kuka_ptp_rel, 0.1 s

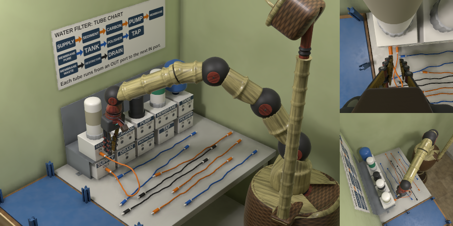R joints -26 34 14 66 -7 57 40, 729 306 178, 17 -4 -98, -19 -98 0, 20. Torso joints 220. Camera -545 1661 1418, 50 -70 -50, -81 -58 0

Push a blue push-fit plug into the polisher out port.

PTP_REL {A1 1.43, A2 -1.91, A3 0.96, A4 2.26, A5 -0.62, A6 -0.70, A7 3.45}
